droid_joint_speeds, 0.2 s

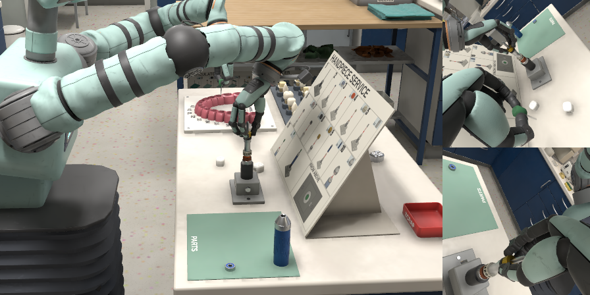R joints 124 29 -109 60 -103 151 -44, 498 -82 147, 0 1 -100, -87 -49 0, 10, tips 14 28 105, 20 50 105, 5 52 105. L joints 85 71 -47 113 131 -83 18, 456 130 184, 0 0 -100, -34 94 0, 3, tips 15 -27 90, 16 -48 92, 5 -38 54. Torso joints 210. Base. Camera 367 -1280 642, 6 91 -40, 100 -6 0

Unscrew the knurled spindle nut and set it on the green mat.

[0.37, 0.00, -0.15, 0.75, -0.31, -0.66, -1.18, 1.00, 0.000, 0.000, 0.000, 0.000, 0.000, 0.000, 0.000, 0.000, 0.000, 0.01, 0.00, 0.00, 0.00, 0.00, 0.00, 0.01, 1.00, 0.000, 0.000, 0.000, 0.000, 0.000, 0.000, 0.000, 0.000, 0.000, 0.000, 0.000, 0.000, 0.00]
